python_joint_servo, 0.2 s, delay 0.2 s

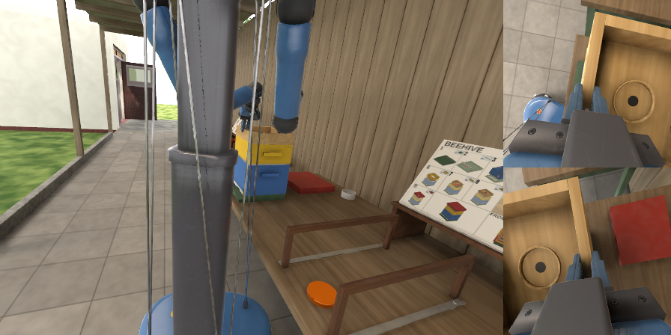R joints 13 14 103 15 -93 -30, 589 -277 1060, 44 16 -89, 35 -94 0, 18. L joints -44 21 92 -25 -100 57, 517 -77 1062, 44 16 -88, 35 -94 0, 18. Torso joints 828. Base. Camera -721 -126 1227, 96 0 -29, 2 -100 9
right.servo_j([0.232, 0.241, 1.795, 0.261, -1.622, -0.521])
right.gripper.move(0.018)
left.servo_j([-0.769, 0.374, 1.602, -0.441, -1.738, 1.000])
left.gripper.move(0.018)
torso.move(0.828)
base.move(0.000, 0.000, 0.000)

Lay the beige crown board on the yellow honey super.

right.servo_j([0.233, 0.241, 1.793, 0.262, -1.621, -0.522])
right.gripper.move(0.036)
left.servo_j([-0.770, 0.375, 1.599, -0.441, -1.736, 1.000])
left.gripper.move(0.036)
